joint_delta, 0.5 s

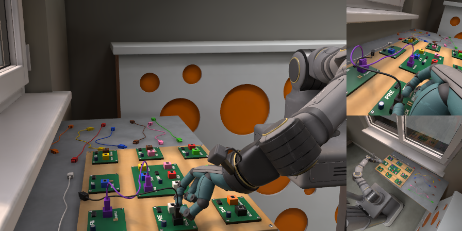R joints -87 77 -59 63 7 71 149, 468 337 843, 60 -1 -80, 9 -99 7, 7, tips 17 25 89, 16 53 92, 5 37 53. Torso joints 509. Base. Camera 572 908 1133, -16 -96 -22, -99 17 -1

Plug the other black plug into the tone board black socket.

R456450483551486513487501t498500501i500500499m500499505 B500500500
